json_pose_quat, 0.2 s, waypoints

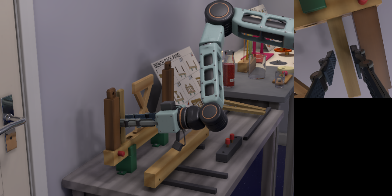R 576 287 938, 98 7 -17, -7 100 0, 34. Base. Camera -190 1494 1419, 48 -83 -28, -87 -50 -2
{"arm": {"position": [0.576, 0.287, 0.938], "rotation": [0.645, -0.027, 0.764, 0.020], "gripper": 0.034}, "base": [0.000, 0.000, 0.000]}

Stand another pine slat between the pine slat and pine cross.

{"arm": {"position": [0.561, 0.283, 0.940], "rotation": [0.643, -0.033, 0.765, 0.020]}}
